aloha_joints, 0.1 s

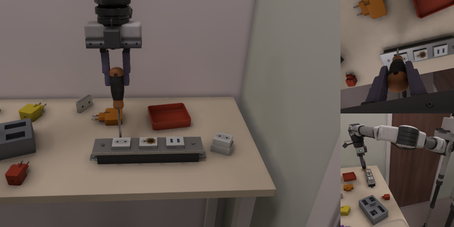R joints -47 104 94 90 70 90 -62, 770 11 172, -12 -4 -99, 35 -94 0, 29. Torso joints 552. Base. Camera 208 -280 474, 81 24 -53, 30 -95 2
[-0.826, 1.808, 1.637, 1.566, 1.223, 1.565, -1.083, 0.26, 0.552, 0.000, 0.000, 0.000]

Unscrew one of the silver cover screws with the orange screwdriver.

[-0.824, 1.805, 1.635, 1.557, 1.210, 1.575, -1.076, 0.21, 0.552, 0.000, 0.000, 0.000]
